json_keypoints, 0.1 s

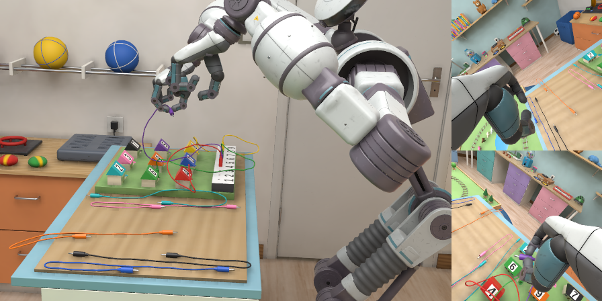R 658 9 271, -4 10 -99, 92 39 0, 0, tips 25 45 133, 27 71 135, 9 56 79. L 520 450 406, 0 0 -100, -100 1 0, 8, tips 24 -39 133, 26 -79 135, 9 -54 93. Base. Camera 319 1790 688, 9 -96 -28, -99 -10 5
{"right": {"points": [663.4, -2.1, 389.9, 648.9, 5.4, 270.6, 667.3, 13.3, 270.5], "thumb": [24.7, 44.5, 133.2], "index": [27.1, 70.5, 135.5], "middle": [8.8, 55.6, 79.0]}, "left": {"points": [519.6, 450.0, 525.7, 506.2, 449.7, 405.6, 533.7, 449.5, 405.7], "thumb": [24.4, -38.6, 132.9], "index": [26.1, -78.5, 135.4], "middle": [8.5, -54.5, 92.7]}, "base": [0.0, 0.0, 0.000]}

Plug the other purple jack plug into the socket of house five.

{"right": {"points": [642.3, -24.3, 431.4, 632.4, -26.7, 311.5, 651.3, -20.2, 311.4], "thumb": [25.8, 52.1, 130.0], "index": [28.1, 63.4, 132.1], "middle": [8.8, 55.6, 79.6]}, "left": {"points": [519.1, 449.9, 525.7, 505.6, 449.7, 405.6, 533.2, 449.5, 405.7], "thumb": [24.0, -38.1, 133.2], "index": [25.8, -78.6, 135.5], "middle": [8.5, -54.9, 91.9]}, "base": [0.0, 0.2, 0.000]}
